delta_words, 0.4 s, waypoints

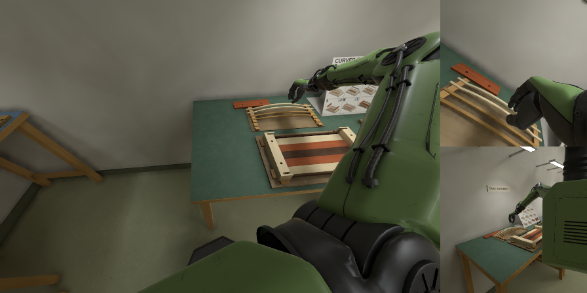R 367 432 649, -2 99 16, -10 -16 98, 13, tips 15 33 124, 23 61 126, 6 61 126, -10 40 66. Base. Head -23 52. Camera 571, 0 78 62, 100 0 0

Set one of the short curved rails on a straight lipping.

R down 80 tipaway 0 close 1t499500500i500499500m500499500r500500500 B500500500
